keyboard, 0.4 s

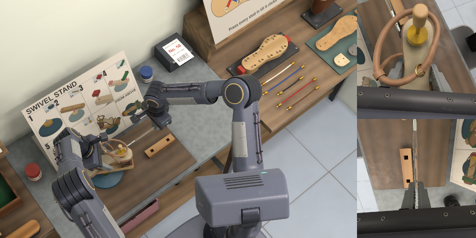R -15 1646 865, 0 100 1, -65 -1 76, 5. L -182 1664 735, 49 87 10, 19 0 -98, 51. Base. Camera 2590, 4 88 48, 100 -4 0

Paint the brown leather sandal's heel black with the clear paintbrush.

R> d30 r1 s33 e18 x5 L> x18
